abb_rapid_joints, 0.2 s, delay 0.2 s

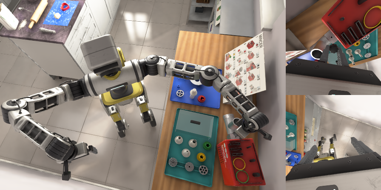R joints 149 42 -125 94 -49 97 -138, 405 -230 1259, 0 0 -100, 0 -100 0, 110. L joints 104 53 -104 43 -82 94 9, 516 525 1082, 0 -1 -100, 35 -94 1, 26. Torso joints 474. Base. Camera 601 63 2076, -42 5 -90, 31 95 -9
T_ROB_R: MoveAbsJ [148.7,41.6,-125.0,94.2,-49.2,96.8,-138.4], vmax, fine, tool0;
T_ROB_R: g_MoveTo 110.0;
T_ROB_L: MoveAbsJ [103.9,53.5,-104.4,42.8,-81.7,94.1,8.9], vmax, fine, tool0;
T_ROB_L: g_MoveTo 25.9;
Set_torso [473.8];
Set_base [0.0,0.0,0.0];

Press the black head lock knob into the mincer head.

T_ROB_L: MoveAbsJ [98.3,51.1,-104.0,36.4,-81.0,89.7,4.9], vmax, fine, tool0;
T_ROB_L: g_MoveTo 0.0;
Set_base [-0.2,0.0,0.0];
